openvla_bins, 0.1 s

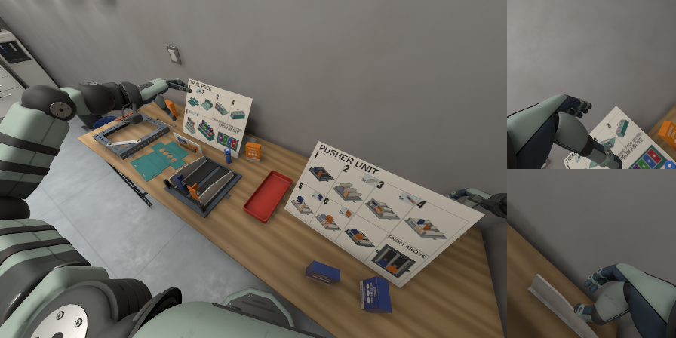R 670 125 575, -14 57 81, 55 -63 55, 30, tips 12 18 104, 20 61 105, 5 61 105, -8 34 56. L -227 -203 527, 44 20 88, -47 88 3, 81, tips 13 10 103, 18 -89 104, 3 -89 105, -11 -90 102. Base. Camera 635, 0 -66 -75

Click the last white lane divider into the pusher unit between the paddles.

128 129 129 128 128 129 95 128 128 128 128 128 128 128 128 128 128 128 128 128 128 128 128 128 128 255 128 128 128 128 128 128 128 128 128 128 128 128 128 128 128
